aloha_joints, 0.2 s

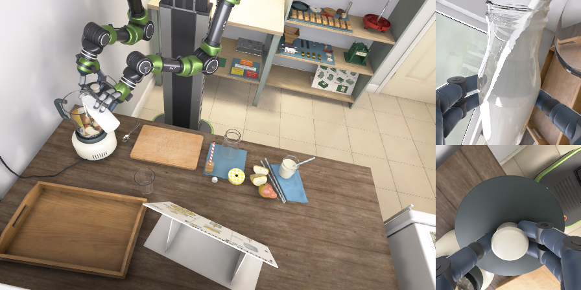R joints 10 -20 138 -13 -80 -162, 366 -296 183, 0 0 -100, -86 50 0, 23, tips 0 -21 144, 12 18 146, -12 20 145. L joints -41 9 105 -8 -67 34, 606 -138 301, 96 -27 -8, -16 -27 -95, 52, tips 0 34 145, 12 -35 146, -12 -36 147. Torso joints 666. Base. Camera 1220 289 1010, -63 0 -78, -15 98 12
[-0.715, 0.159, 1.827, -0.139, -1.164, 0.593, 0.41, 0.000, 0.034, 0.145, 0.012, -0.035, 0.146, -0.012, -0.036, 0.147, 0.171, -0.355, 2.403, -0.230, -1.388, -2.822, 0.18, 0.000, -0.021, 0.144, 0.012, 0.018, 0.146, -0.012, 0.020, 0.145, 0.666, 0.000, 0.000, 0.000]

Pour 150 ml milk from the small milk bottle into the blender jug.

[-0.723, 0.163, 1.830, -0.179, -1.179, 0.578, 0.29, 0.000, 0.006, 0.137, 0.012, -0.012, 0.141, -0.012, -0.013, 0.142, 0.171, -0.355, 2.404, -0.230, -1.388, -2.822, 0.06, 0.000, 0.011, 0.128, 0.012, -0.006, 0.136, -0.012, -0.007, 0.133, 0.666, 0.000, 0.000, 0.000]
